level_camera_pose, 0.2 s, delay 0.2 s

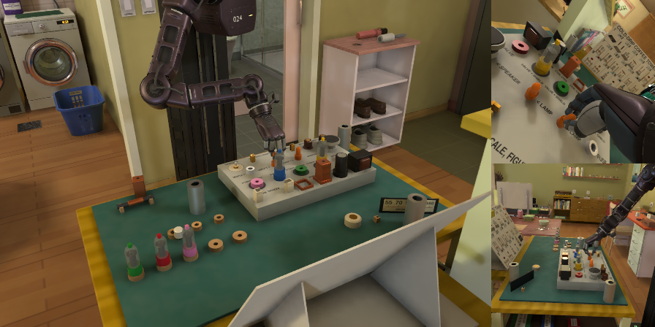R 65 550 1033, 1 100 0, 51 -1 -86, 6, tips 12 29 104, 19 47 104, 4 48 104, -8 36 47, -18 35 43. Base. Camera 640, -2 49 87, 100 4 0
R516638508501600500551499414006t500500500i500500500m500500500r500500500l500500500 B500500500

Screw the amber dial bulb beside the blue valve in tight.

R516638508500600500546500411000t505509497i499497499m501499500r500499500l501499501
